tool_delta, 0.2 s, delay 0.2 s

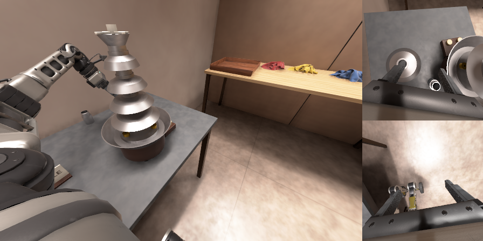R 445 212 49, 0 100 0, 85 0 -52, 110. L -335 264 574, 43 86 26, 52 0 -86, 85. Base. Head 31 38. Camera 466, 0 61 79, 100 0 0

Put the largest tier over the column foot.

L485470530517507473500 B500500500
